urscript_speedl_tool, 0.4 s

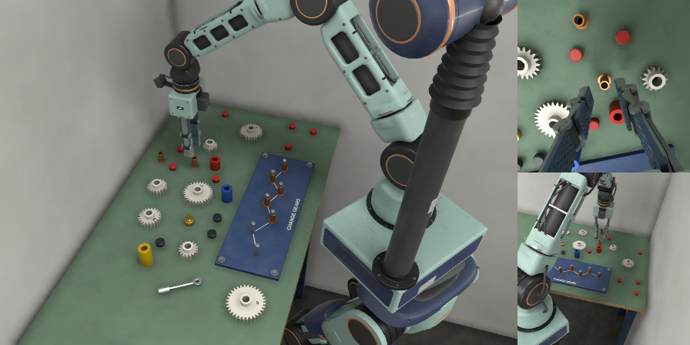R -160 917 1039, 0 100 0, 28 0 96, 32. Camera 992, 1 70 71, 100 -2 0

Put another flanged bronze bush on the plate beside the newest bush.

speedl(in_tool([0.001, -0.002, 0.089, -0.02, 0.00, 0.00]), a=5)
rq_move(196)
